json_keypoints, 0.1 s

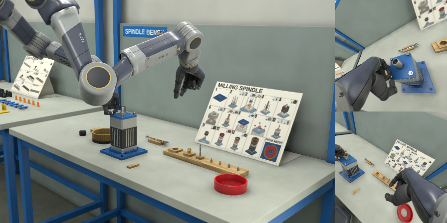R 464 -350 1153, -8 33 -94, 96 26 1, 12, tips 15 28 125, 15 66 125, 6 44 74, -10 40 66, -21 39 60. L 476 34 1010, 0 0 -100, -92 -39 0, 8, tips 18 -31 106, 18 -64 108, 7 -44 73, -10 -41 64, -21 -40 58. Base. Camera -478 -1222 1382, 70 68 -22, 70 -71 1
{"right": {"points": [474.5, -389.5, 1265.4, 449.2, -354.0, 1152.5, 479.7, -345.7, 1152.7], "thumb": [15.0, 28.3, 124.6], "index": [15.3, 66.1, 125.1], "middle": [6.4, 43.9, 74.5], "ring": [-9.6, 39.9, 65.7], "little": [-21.5, 39.2, 59.5]}, "left": {"points": [476.0, 33.8, 1130.0, 463.3, 28.4, 1010.0, 489.0, 39.1, 1010.0], "thumb": [17.6, -30.8, 105.8], "index": [18.4, -63.6, 107.6], "middle": [6.5, -43.6, 72.8], "ring": [-10.0, -40.7, 64.1], "little": [-21.4, -39.7, 57.9]}, "base": [0.0, 0.0, 0.000]}

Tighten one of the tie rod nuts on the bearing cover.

{"right": {"points": [474.7, -389.4, 1265.3, 449.6, -353.9, 1152.3, 479.6, -345.8, 1152.5], "thumb": [15.0, 28.5, 124.7], "index": [15.2, 65.8, 125.0], "middle": [6.4, 44.0, 74.7], "ring": [-9.6, 39.8, 65.7], "little": [-20.9, 39.1, 59.2]}, "left": {"points": [476.7, 33.8, 1131.5, 464.4, 26.9, 1011.5, 489.1, 40.7, 1011.5], "thumb": [18.3, -30.3, 105.8], "index": [17.4, -63.6, 107.6], "middle": [6.5, -43.7, 73.2], "ring": [-10.0, -40.7, 65.4], "little": [-21.7, -39.8, 58.9]}}
